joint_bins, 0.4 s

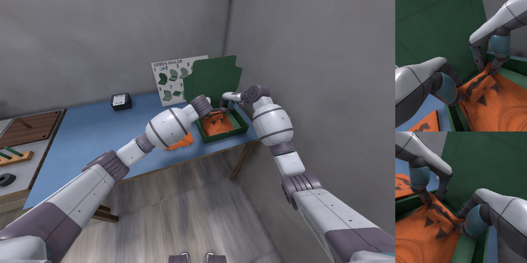R joints 54 22 -16 86 52 -68 -19, 837 -164 891, 9 21 -97, 80 57 20, 2, tips 22 41 153, 34 63 155, 6 65 155. L joints 65 19 -56 97 9 -75 62, 799 -57 891, 21 -11 -97, -98 -3 -20, 1, tips 19 -42 153, 25 -65 155, 5 -63 155. Torso joints 495. Base. Head 0 50. Camera 183 0 1457, 64 0 -77, 0 -100 0

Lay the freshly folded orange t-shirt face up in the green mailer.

132 125 126 116 128 133 122 0 128 128 128 128 128 128 128 128 128 128 126 128 118 128 136 126 0 128 128 128 128 128 128 128 128 128 128 128 128 128 128 128
